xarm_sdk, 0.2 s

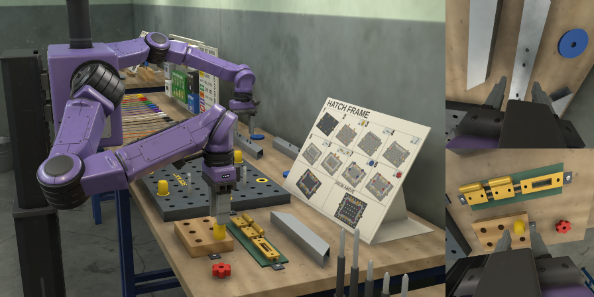R 298 -464 904, 0 0 -100, 4 -100 0, 40. L 636 331 878, 0 0 -100, 100 2 0, 55. Base. Camera -29 -1551 1384, 28 92 -27, 95 -30 -1
right.set_servo_cartesian([298.0, -463.9, 904.1, 179.9, -0.2, 2.1])
right.set_gripper_position(364)
left.set_servo_cartesian([636.2, 330.6, 878.5, -179.9, 0.0, 91.4])
left.set_gripper_position(498)
base.move(0.0, 0.0, 0.0)

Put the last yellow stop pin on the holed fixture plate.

right.set_servo_cartesian([297.4, -463.6, 900.3, 179.9, 0.0, 2.1])
left.set_servo_cartesian([636.2, 330.6, 878.4, -180.0, 0.0, 91.4])
base.move(-0.2, 0.0, 0.0)
